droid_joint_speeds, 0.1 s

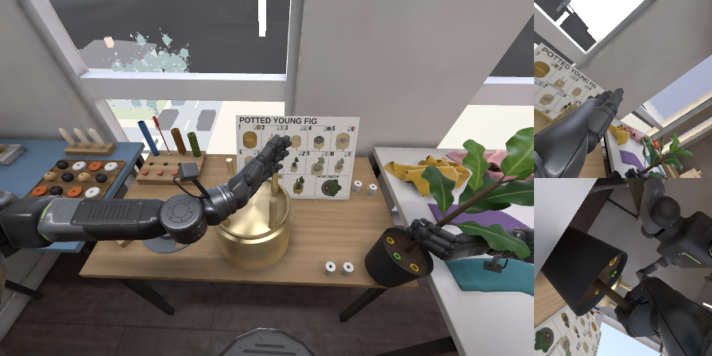R joints 91 71 -143 75 -163 -81 136, 394 -357 177, 70 69 -17, -70 71 0, 0, tips 16 50 120, 22 55 127, 5 45 122, -12 51 120, -27 53 109. L joints 69 48 -93 131 148 30 10, 386 -41 366, -1 -100 0, -100 1 0, 30, tips 55 -104 74, 26 -144 97, 5 -153 102, -17 -145 98, -40 -123 85. Torso joints 313. Base. Head 3 46. Camera 84 3 683, 67 4 -74, 5 -100 0

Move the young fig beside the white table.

[0.06, 0.15, -0.01, 0.25, 0.02, 0.25, -0.02, 1.00, -0.010, -0.210, 0.080, 0.020, 0.200, 0.060, -0.010, 0.100, 0.020, 0.000, 0.110, 0.010, -0.010, 0.100, 0.010, 0.00, 0.00, 0.00, 0.00, 0.00, 0.00, 0.00, 0.69, 0.000, 0.000, 0.000, 0.000, 0.000, 0.000, 0.000, 0.000, 0.000, 0.000, 0.000, 0.000, 0.000, 0.000, 0.000, 0.000, 0.000, 0.000, 0.00, 0.00, 0.00]
